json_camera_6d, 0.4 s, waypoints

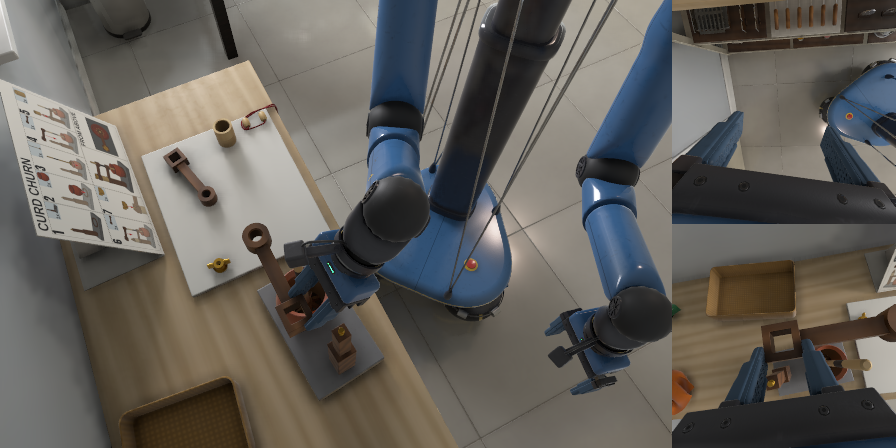R -40 117 694, -49 60 64, -47 -79 39, 43. L 406 237 848, -4 51 86, -21 -84 49, 94. Base. Camera 1054, -2 -44 -90
{"right": {"position": [-0.040, 0.117, 0.694], "rotation": [-0.738, 0.107, -0.666, -0.467, -0.793, 0.391], "gripper": 0.043}, "left": {"position": [0.406, 0.237, 0.848], "rotation": [-0.977, 0.159, -0.142, -0.209, -0.844, 0.494], "gripper": 0.094}, "base": [0.000, 0.000, 0.000]}

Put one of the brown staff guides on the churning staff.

{"right": {"position": [-0.012, 0.129, 0.679], "rotation": [-0.702, 0.149, -0.696, -0.531, -0.761, 0.373], "gripper": 0.033}, "left": {"position": [0.405, 0.237, 0.848], "rotation": [-0.977, 0.159, -0.143, -0.209, -0.844, 0.494], "gripper": 0.094}, "base": [0.000, 0.000, 0.000]}
